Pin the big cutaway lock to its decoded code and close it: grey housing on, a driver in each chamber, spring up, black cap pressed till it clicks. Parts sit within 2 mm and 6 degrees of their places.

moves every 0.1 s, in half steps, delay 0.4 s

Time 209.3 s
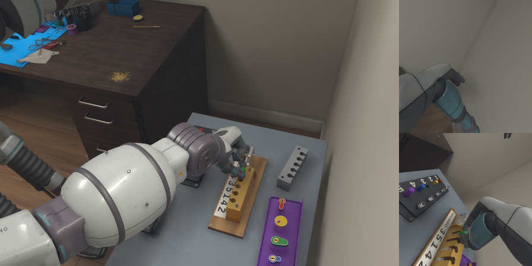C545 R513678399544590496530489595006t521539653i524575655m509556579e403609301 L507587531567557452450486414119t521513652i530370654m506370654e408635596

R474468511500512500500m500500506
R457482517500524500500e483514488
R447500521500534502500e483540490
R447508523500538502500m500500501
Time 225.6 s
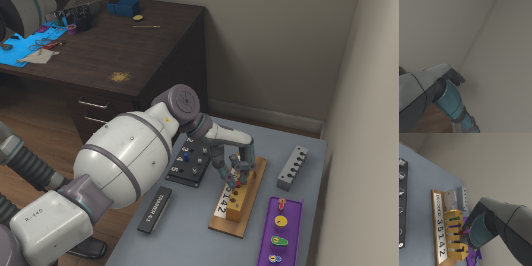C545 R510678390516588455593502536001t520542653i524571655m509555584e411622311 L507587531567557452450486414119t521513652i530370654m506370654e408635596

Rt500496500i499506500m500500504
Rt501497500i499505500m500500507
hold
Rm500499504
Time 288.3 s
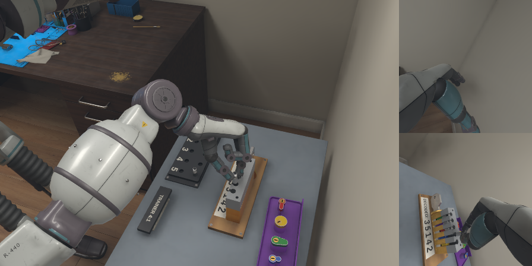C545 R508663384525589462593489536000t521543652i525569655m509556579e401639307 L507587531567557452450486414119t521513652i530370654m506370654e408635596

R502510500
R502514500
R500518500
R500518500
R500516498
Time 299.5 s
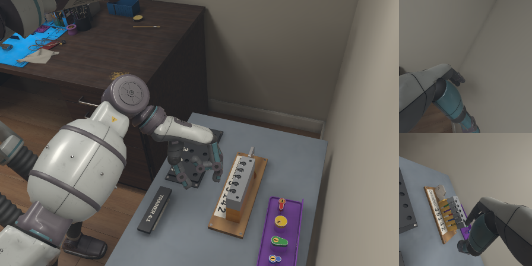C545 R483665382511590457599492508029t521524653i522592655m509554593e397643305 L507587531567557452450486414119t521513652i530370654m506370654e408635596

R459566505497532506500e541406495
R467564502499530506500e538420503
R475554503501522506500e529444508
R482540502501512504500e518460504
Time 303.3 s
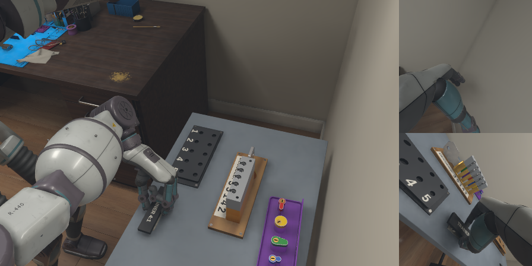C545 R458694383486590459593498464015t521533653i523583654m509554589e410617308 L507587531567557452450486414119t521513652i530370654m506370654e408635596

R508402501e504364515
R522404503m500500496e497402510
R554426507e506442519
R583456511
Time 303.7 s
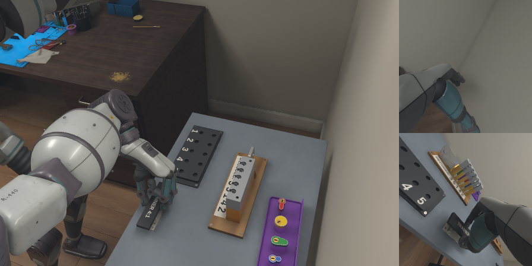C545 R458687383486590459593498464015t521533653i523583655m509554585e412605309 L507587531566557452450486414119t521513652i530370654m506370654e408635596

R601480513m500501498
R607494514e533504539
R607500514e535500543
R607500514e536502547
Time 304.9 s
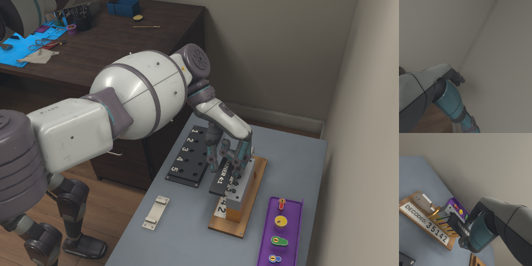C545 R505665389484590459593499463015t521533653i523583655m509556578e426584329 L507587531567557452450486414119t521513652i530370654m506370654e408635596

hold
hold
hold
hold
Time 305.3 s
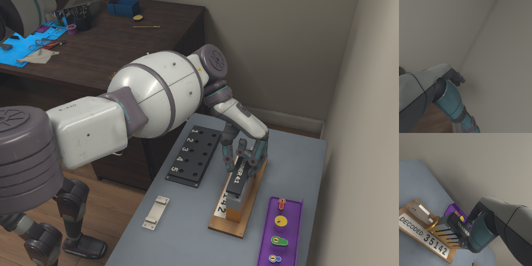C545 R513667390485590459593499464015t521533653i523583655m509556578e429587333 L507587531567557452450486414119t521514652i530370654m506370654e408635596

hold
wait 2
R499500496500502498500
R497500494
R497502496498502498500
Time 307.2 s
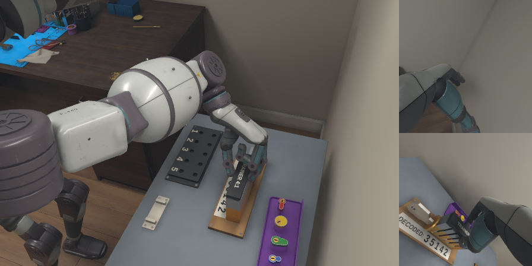C545 R512670389486590458593497463015t521534653i523583655m509556578e429588333 L507587531567557452450486414119t521513652i530370654m506370654e408635596

Rt499500500i500499500
Rt500499500i500501500
hold
Rt500499500i500501500
hold
Rt500495500i499505500m500500501
Rm500499507
R500502500t501496500i500503500m500498509
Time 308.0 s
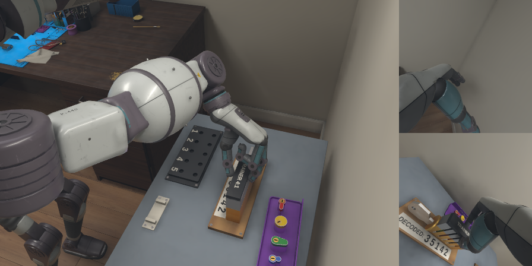C545 R512670389486590458593497463018t521532653i523585655m509556578e429588333 L507587531567557452450486414119t521513652i530370654m506370654e408635596

Rm500498509
Rm499500507
Rm499501505
R500494500m500501504
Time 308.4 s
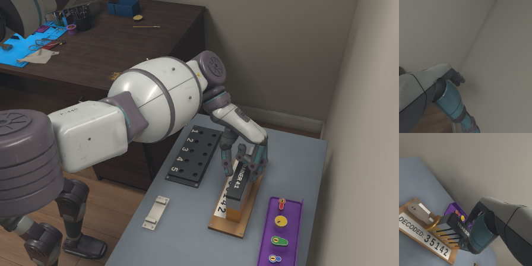C545 R512670389486590458593497463024t521528653i522590655m509555582e429588333 L507587531567557452450486414119t521513652i530370654m506370654e408635596

R500488500
R500478500
R500470500
R500472500
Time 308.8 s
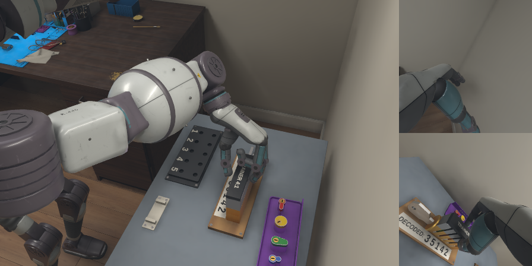C545 R512670389486590458593497463025t521527653i522590655m508554591e429588333 L507587531567557452450486414119t521513652i530370654m506370654e408635596

hold
R500496500
R500500500
hold
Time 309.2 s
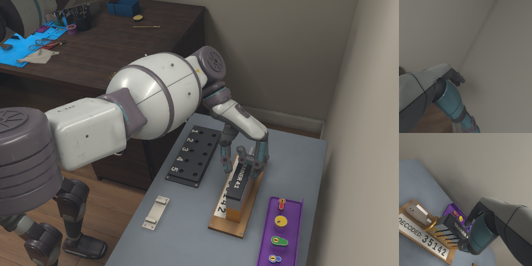C545 R512666389487590458593497463025t521527653i523590655m509554593e428587333 L507587531567557452450486414119t521513652i530370654m506370654e408635596

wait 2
Rt500504500i500495500
Rt500506500i500494500
Ri500494500
Rt500505500i501494500
Rt500504500i501494500
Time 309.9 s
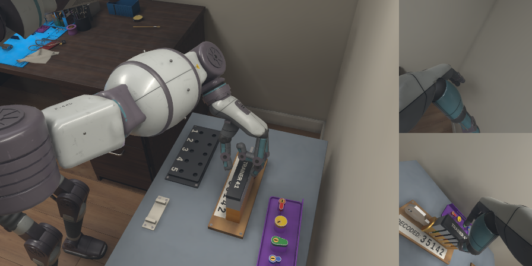C545 R512664389486590458593497463025t521527653i523590655m509554593e428586333 L507587531567557452450486414119t521513652i530370654m506370654e408635596

Rt500504500i501494500
Rt500504500i501494500
Rt500505500i501494500
Rt499505500i500494500
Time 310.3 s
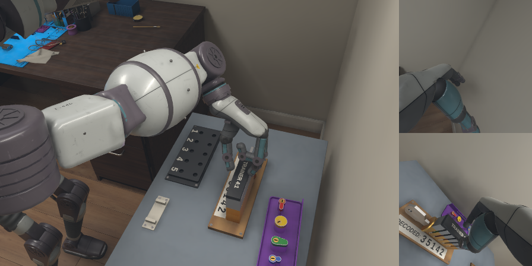C545 R512665389486590458593497463015t522533653i523583655m509554593e428586333 L507587531567557452450486414119t521513652i530370654m506370654e408635596

Rt499505500i500494500
Rt500505500i501494500
Rt500505500i501494500
Rt500505500i500494500
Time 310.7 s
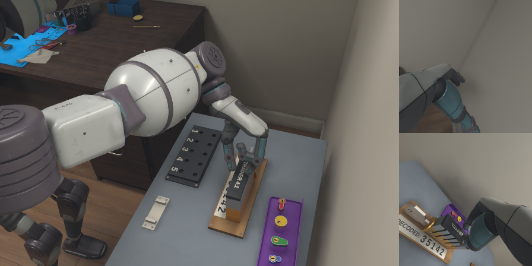C545 R512665389486590458593497463007t522538653i524575655m509554593e428586333 L507587531567557452450486414119t521513652i530370654m506370654e408635596

Rt500505500
Rt500506500
Rt500502499i500498499
Rt500504498i500497499m500500499
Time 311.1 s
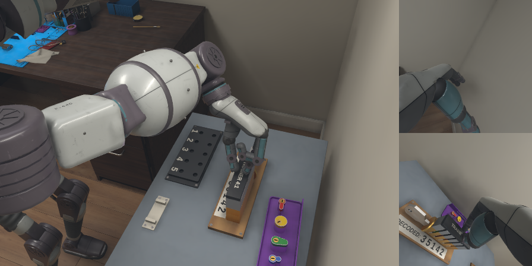C545 R512665389486590458593497463000t521544654i525568656m509554593e428586333 L507587531567557452450486414119t521513652i530370654m506370654e408635596

Rt500502499i500499500
Rt500505499
Rt500506499i500499500m500500499
R500502498t501506499i501496499m500500497
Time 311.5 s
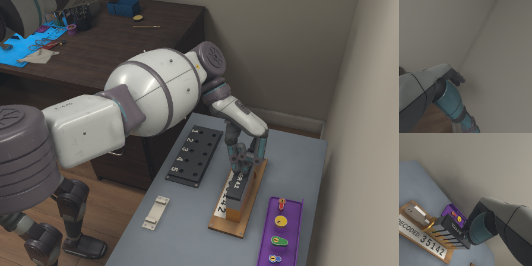C545 R512665389486590458593497463000t521547654i525564655m509554593e428586333 L507587531567557452450486414119t521513652i530370654m506370654e408635596

Rm500500496
Rt501503499i501497499
R502500500i500498499m500500499
Rt500502499i500499500m500500501
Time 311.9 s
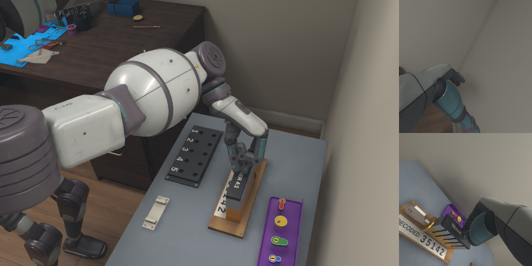C545 R512665389486590458593497463000t521549653i525565655m509554592e428586333 L507587531567557452450486414119t521513652i530370654m506370654e408635596

Rt500502499i500501500m500500503
R500502500
R500506500e500494502
R500512500
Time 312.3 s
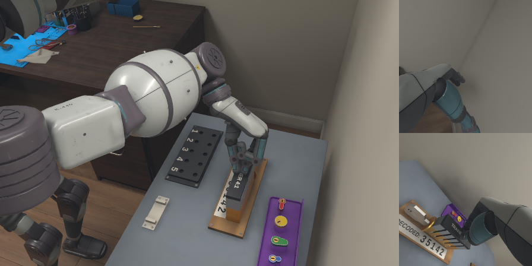C545 R512665389486590458593497463000t521547654i526563655m509554588e428586333 L507587531567557452450486414119t521514652i530370654m506370654e408635596

R500514500
R498522500
R500526500t501505499i500500499
R500534498t502509498i501496499m500500499
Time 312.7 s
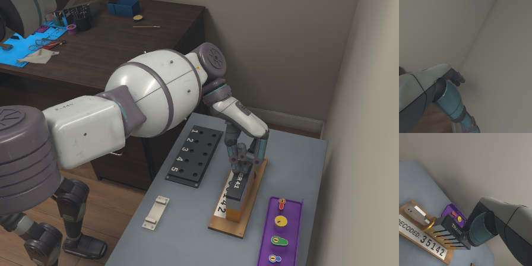C545 R513665389486590458593497463000t521546654i526563654m509554591e428585333 L507587531567557452450486414119t521514652i530370654m506370654e408635596

R500542498t502511497i501493498m500500497
R500542498t502509497i501495498m500500496
R498544498t502507498i500496499
Rt503508498
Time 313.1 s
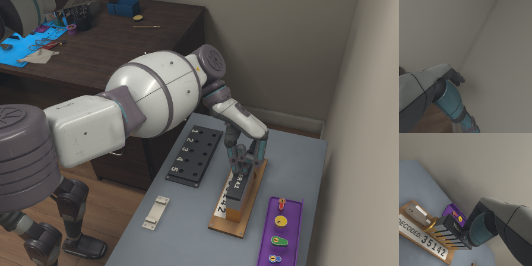C545 R512666389487590458593496463000t520547653i525563654m509554591e428586333 L506587531567557452450486414119t521513652i530370654m506370654e408635596

Rt503509498i501493498m500500499
hold
R501544496t503507499i501496499
Rt502505499i500498499m500500501
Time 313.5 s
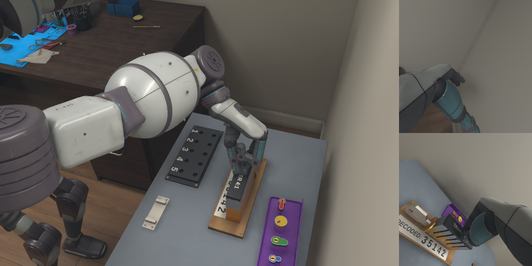C545 R512667390488590457592494462000t519548653i525563655m509554587e429587334 L506587531567557452450486414119t521513652i530370654m506370654e408635596

Rt502503499i500499500m500500502
Rt502501500i500501501m500500504
R503528496t502498500i499504501
R501504496t502487501i498515502m500500503e495492493
R499470496t502480500i497526501m500500503e493478493
R496434497t501472500i497529500e487460490
R481410506t500479499i498523498e485448490
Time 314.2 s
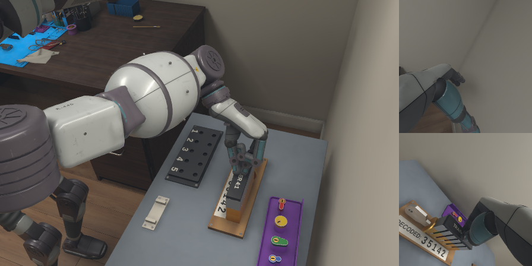C545 R512666390488590457593495463000t520547654i525564655m509554590e429587334 L506587531567557452450486414119t521514652i530370654m506370654e408635596

R459410517e483448492
R443432523e485460492
R438448524e485468490
R441464520e487472492
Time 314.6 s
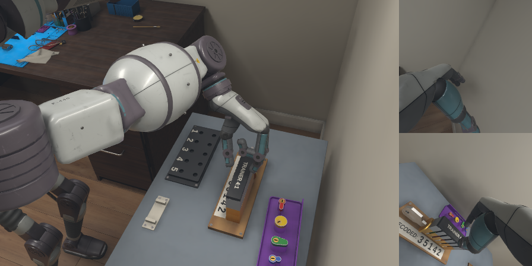C545 R511655390487590458593496463032t522522654i522593655m509554593e426580332 L508587531567557452450486414119t521513652i530370654m506370654e408635596

R447472519
R457476517
R466482514
R479490507
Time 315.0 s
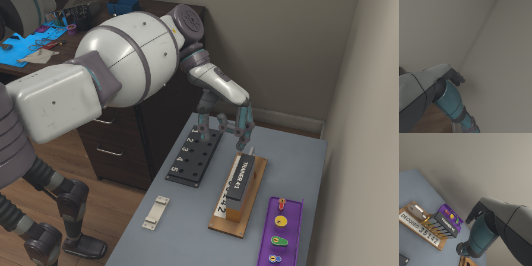C545 R500644394487590458593496463039t521517653i521599654m509554593e424574330 L507587531567557452450486414119t521513652i530370654m506370654e408635596

R492496503
hold
hold
hold
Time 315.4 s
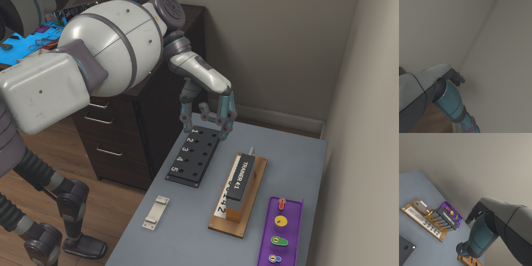C545 R492639397487590458593496463039t521517653i521599654m509554593e422570329 L507587531567557452450486414119t521514652i530370654m506370654e408635596

hold
hold
hold
hold
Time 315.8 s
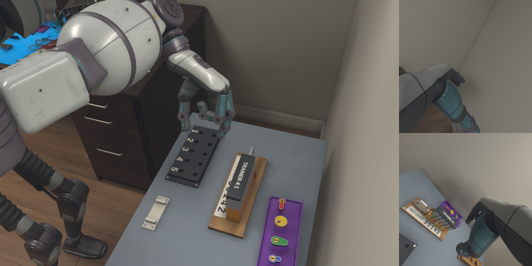C545 R491639397486590458593497463039t521517653i521599654m509554593e422570329 L507587531567557452450486414119t521513652i530370654m506370654e408635596

hold
hold
hold
hold
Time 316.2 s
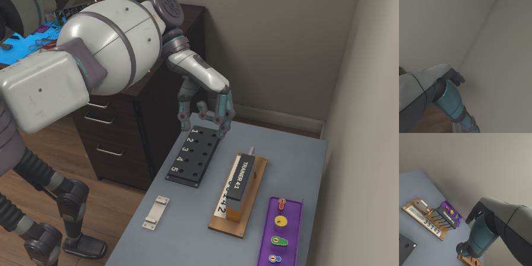C545 R491639397486590458593497463039t521517653i521599654m509554593e422570329 L507587531567557452450486414119t521513652i530370654m506370654e408635596

hold
hold
hold
hold
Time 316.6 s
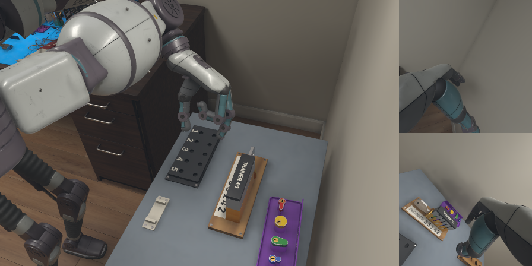C545 R491639397486590458593497463039t521517653i521599654m509554593e422570329 L507587531567557452450486414119t521513652i530370654m506370654e408635596

done
